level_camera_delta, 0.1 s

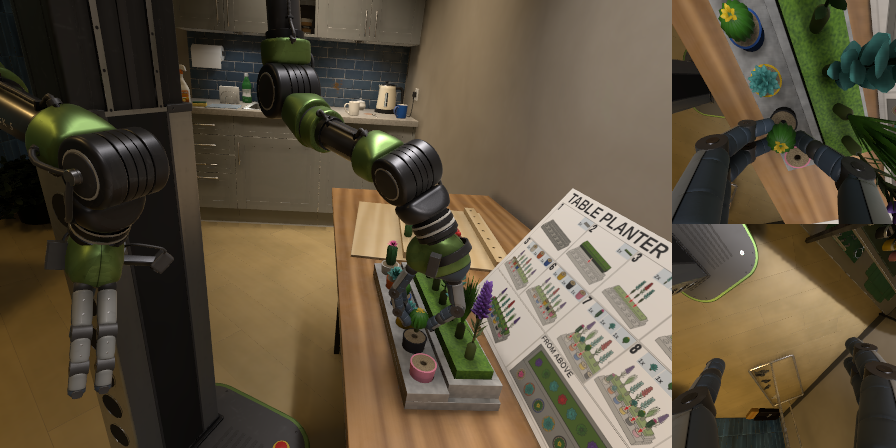R -281 334 344, -9 93 -35, 62 -22 -76, 126, tips 0 -75 146, 12 74 147, -12 74 147. L 157 360 477, -6 100 3, 90 7 -42, 19, tips 0 18 144, 12 -18 146, -12 -18 146. Base. Camera 453, 3 40 92, 100 -6 0

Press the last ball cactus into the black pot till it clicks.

R500500500i500500500m500500500 L499506500500500500485t500480491i500519492m500517493 B500500500
